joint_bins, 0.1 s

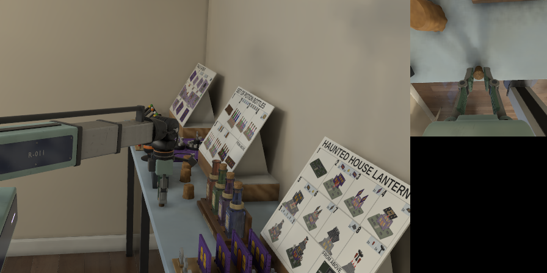R joints -47 85 136 136 0 -85 47, 544 536 831, 0 0 -100, 0 -100 0, 21. Torso joints 633. Base. Camera 315 -989 1429, 22 94 -25, 98 -21 5

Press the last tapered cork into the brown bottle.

128 130 128 128 128 126 128 27 128 128 128 128
